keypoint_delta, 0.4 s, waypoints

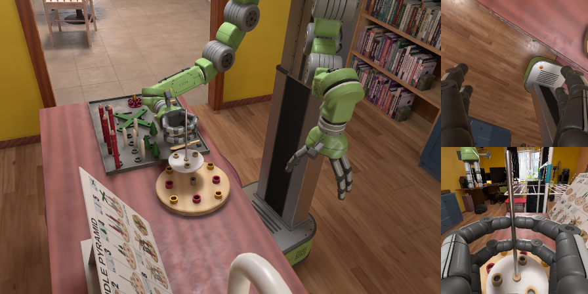R -70 682 936, 52 1 -85, -85 2 -52, 1, tips 18 -10 130, 18 7 130, -18 8 130, -18 -9 130. L 275 642 724, 0 100 -1, -76 0 64, 126, tips 18 74 147, 18 -74 147, -18 -74 147, -18 74 147. Base. Camera 879, 3 61 79, 100 -4 0

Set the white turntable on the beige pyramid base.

R506502485504500504512500507t500503498i500494497m500493497r500508495 L500500500 B500500500
